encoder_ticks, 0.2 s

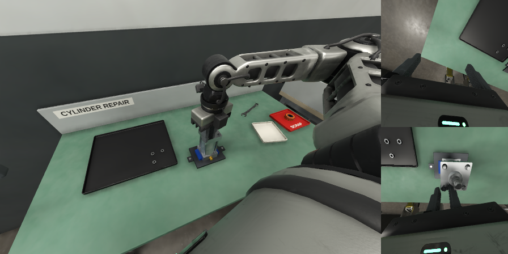R joints 104 70 -103 135 -86 87 -118, 308 -245 157, 0 0 -100, 4 -100 0, 20. L joints -32 133 36 112 123 -75 42, 395 257 253, 0 0 -100, 0 -100 0, 110. Torso joints 451. Base. Head -33 45. Camera 108 -44 477, 59 -39 -71, -54 -84 0
3236,2848,875,3589,1066,3036,710,20,1689,3561,2461,3317,3444,1197,2525,110,451,0,0,2048,1673,2559

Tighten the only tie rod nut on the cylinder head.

3242,2843,868,3590,1068,3033,906,1,1689,3561,2461,3317,3444,1197,2525,110,451,0,0,2048,1674,2559
